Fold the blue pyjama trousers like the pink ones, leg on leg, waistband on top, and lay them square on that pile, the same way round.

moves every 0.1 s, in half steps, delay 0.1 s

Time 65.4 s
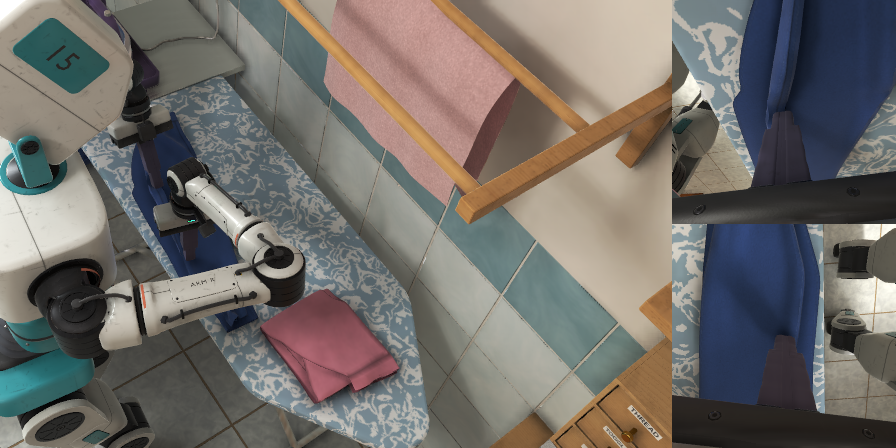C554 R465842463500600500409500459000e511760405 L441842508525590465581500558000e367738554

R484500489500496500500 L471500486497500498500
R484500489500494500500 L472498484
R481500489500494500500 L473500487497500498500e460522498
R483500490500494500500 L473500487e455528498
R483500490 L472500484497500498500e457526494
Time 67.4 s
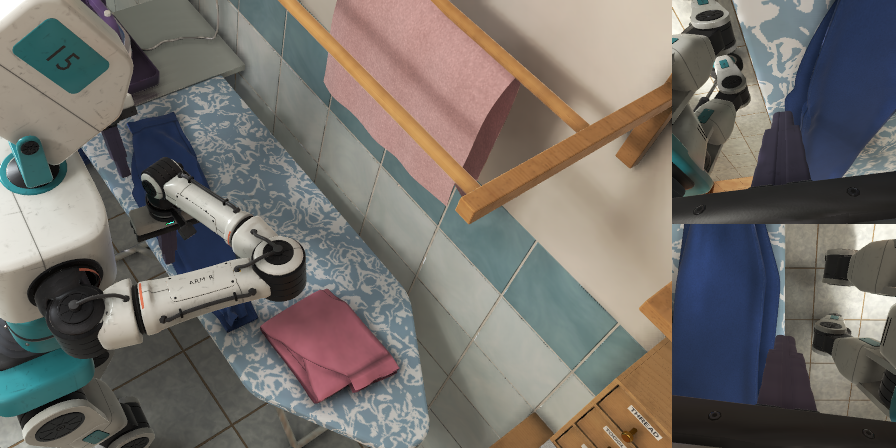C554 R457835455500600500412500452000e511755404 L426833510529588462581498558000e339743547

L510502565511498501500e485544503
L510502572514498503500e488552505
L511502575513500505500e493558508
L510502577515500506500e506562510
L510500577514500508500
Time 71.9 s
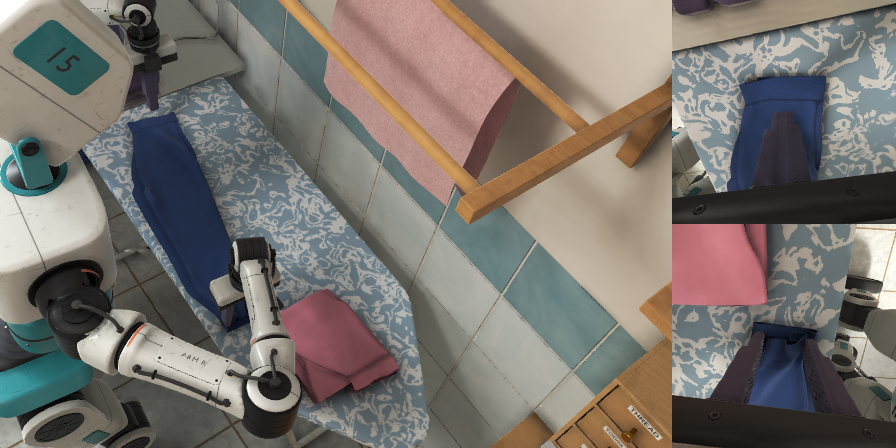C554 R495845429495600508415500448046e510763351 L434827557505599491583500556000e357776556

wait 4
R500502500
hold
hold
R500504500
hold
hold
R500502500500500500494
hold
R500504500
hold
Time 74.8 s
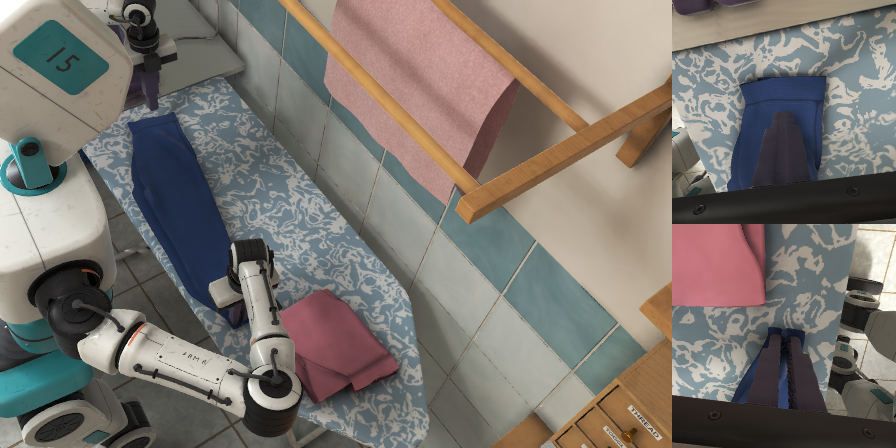C554 R495845429495600508415500448009e510763351 L434827556506599491583500556000e357776556

hold
R502506501
hold
R503504499
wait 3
R500494504499500497500
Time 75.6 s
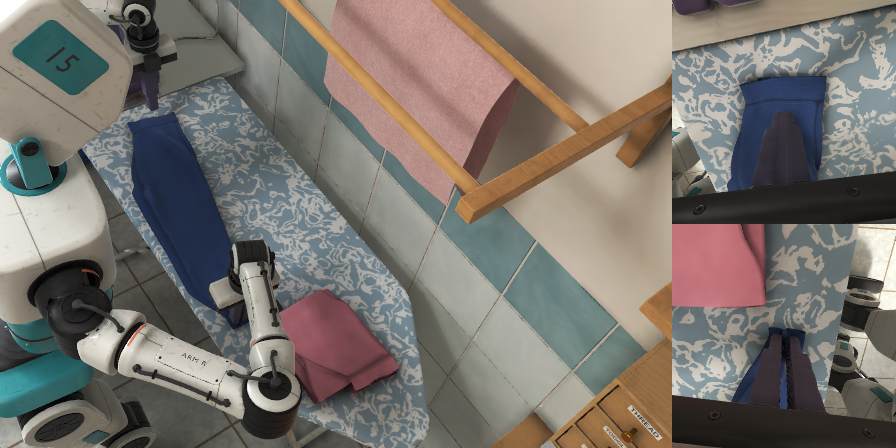C554 R495845429495599509415500448007e510764351 L434827556506599491583500556000e357776556

R497482510497500496500
R495472513497500498500
R492468514497500498500
R491466516495500497500
R490464517495500497500
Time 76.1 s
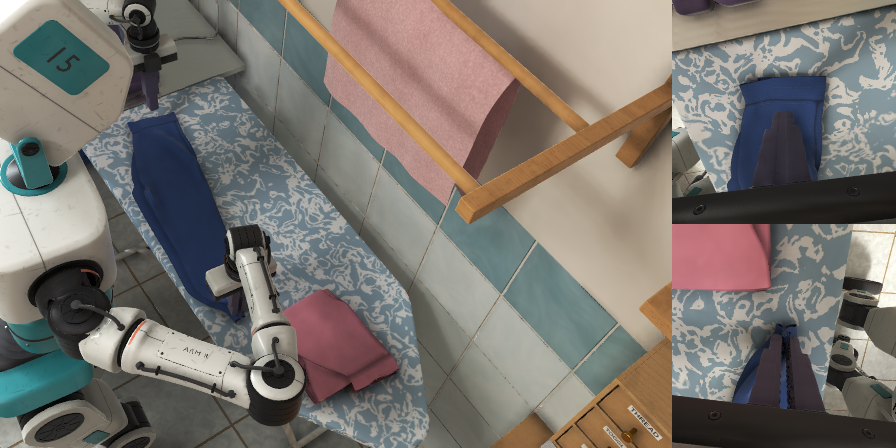C554 R493838433497600506415501448007e512760356 L434827556505599491583500556000e357776556

R488464521495500497500
R486462522495500497500e509474537
R484460525494498499500e508470543
R483460527494498499500e506470547
R481460530494500499500
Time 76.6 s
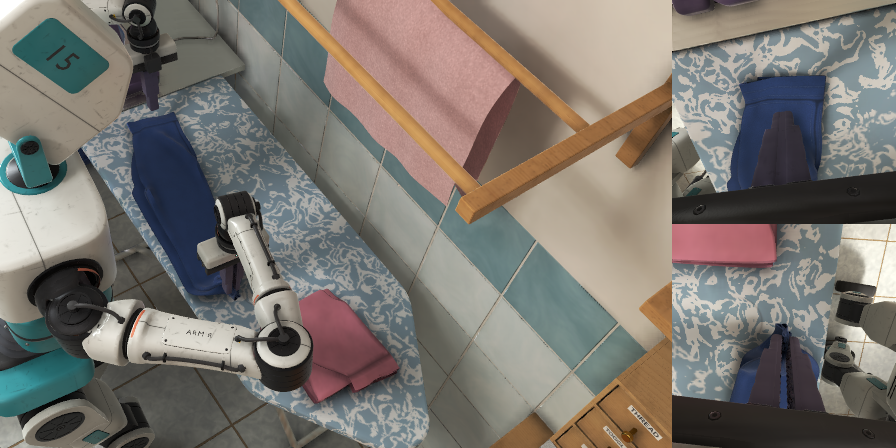C554 R489827439500600500415500448007e514753368 L434827556505599491583500556000e357775556

R481460535494500499500
R477466537494498499500
R476472539494498499500
R474476543496500500500
R471478548497500501500
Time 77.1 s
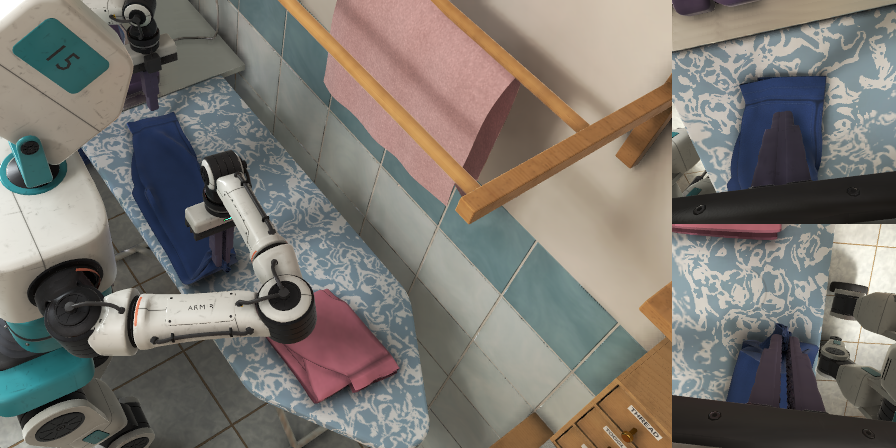C554 R483818450501600495415498447007e514747385 L434827556505599491583500556000e357775556

R469480551496498500500
R468486553495498502500
R469494551495500502500e480488569
R471502548494500499500
R472512546494500499500
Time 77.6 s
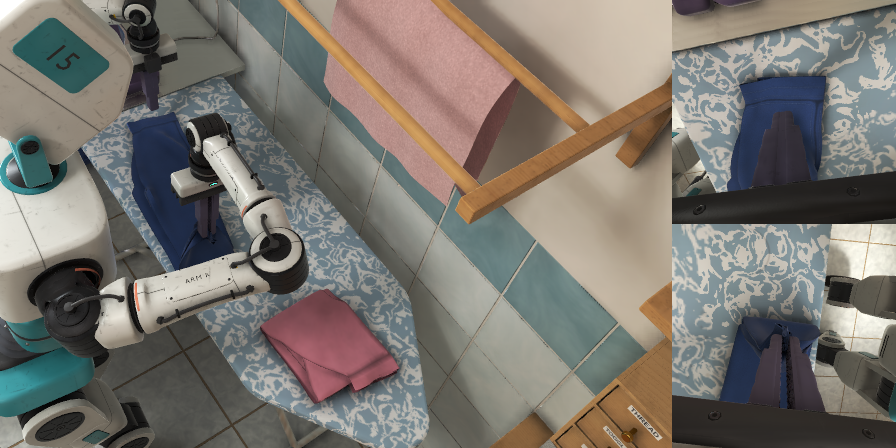C554 R474815464501599489416495447007e508744405 L434827556505599492583500556000e357775556

R471520543494500499500
R475526541492500498500
R476530539492500498500
R478530536492500498500
R480530532495500497500
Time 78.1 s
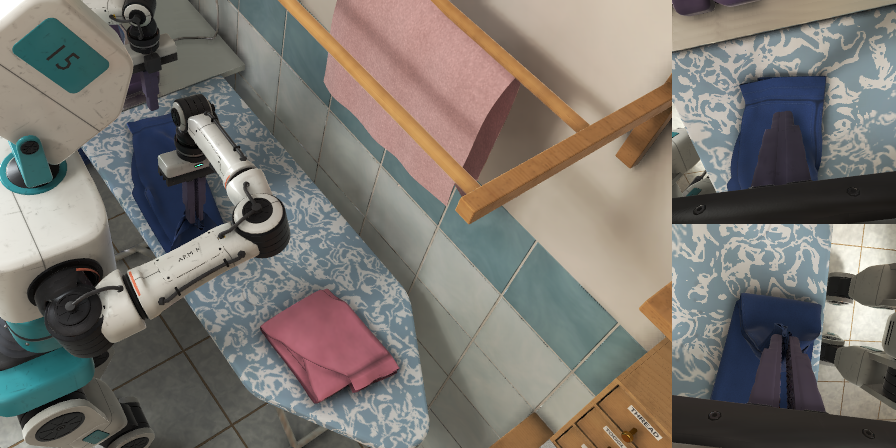C554 R467822475503598480415492447007e500748422 L434827557505599492583500556000e357775556

R481530530497500498500
R483532527497500498500
R485534523497500498500
R487532523497500498500e473512533
R488532521497500498500
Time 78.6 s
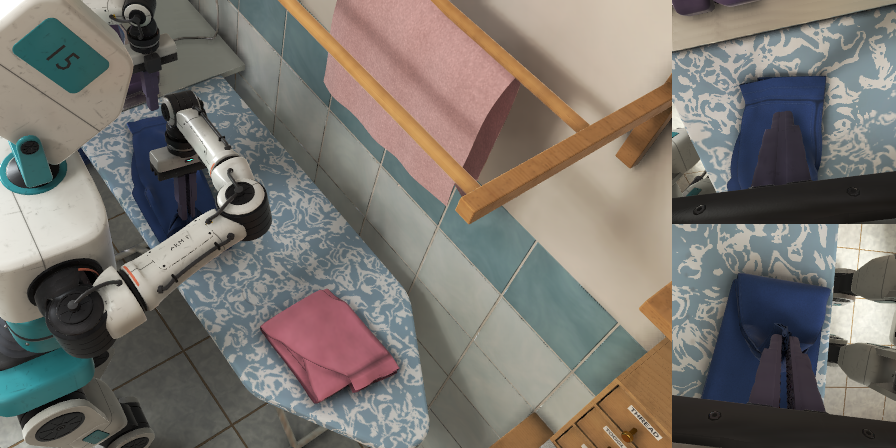C554 R462831482505597476415491448007e493753432 L434827556505599491583500556000e357775556

R489530519498500499500
R491530516498500499500
R493526512498500499500
R494514506
hold
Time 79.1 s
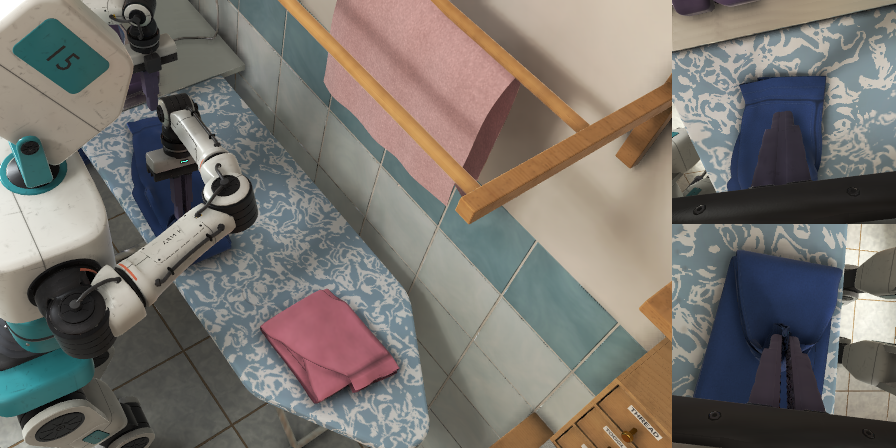C554 R460838486506596473415491448007e488758437 L434827557505599491583500556000e357775556

R500500500
hold
R500500500500502500518
R497500501
R497500501499500502540
R497500501501500503540
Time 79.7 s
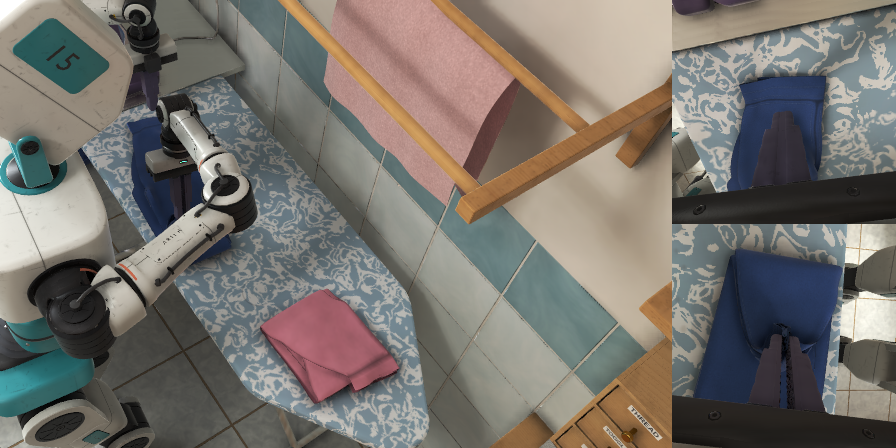C554 R460838486505596474415491449022e488758437 L434827556505599491583500556000e357775556

R500498500502500501528
R500498500500500500500
R500498500500500500511
R500492500502500501500
R503484499503500502500
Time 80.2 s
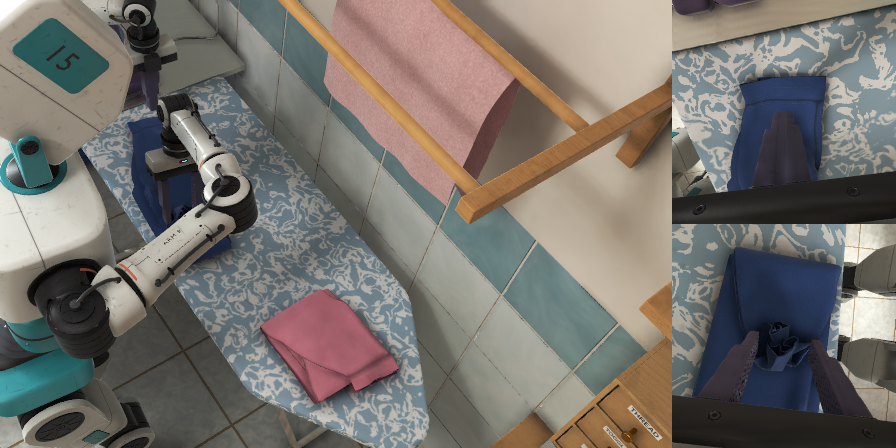C554 R460837486504597475415490449058e489758437 L434827557505599491583500556000e357775556

R506470490510500503500
R511460481514500503500
R520464468518498505500
R524472461519498506500e557476422
R517484473513500505500
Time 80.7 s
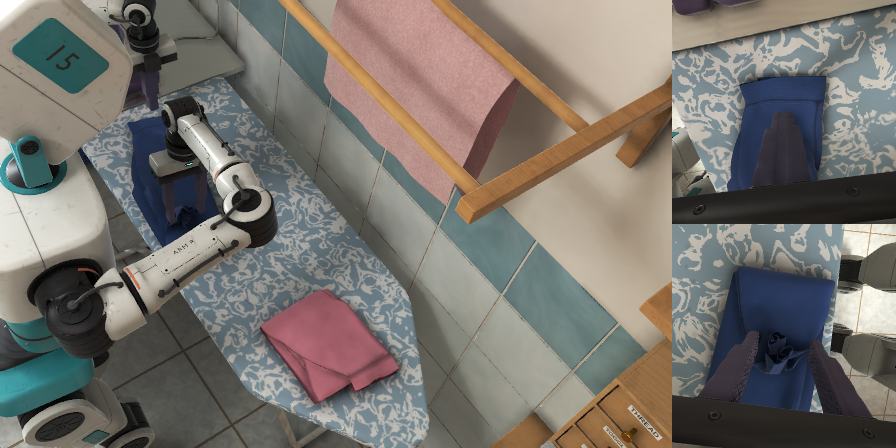C554 R464829479501599489416495447058e500751422 L434827556506599491583500556000e357775556

hold
hold
hold
R508518490508500502472
R516536484517498503460
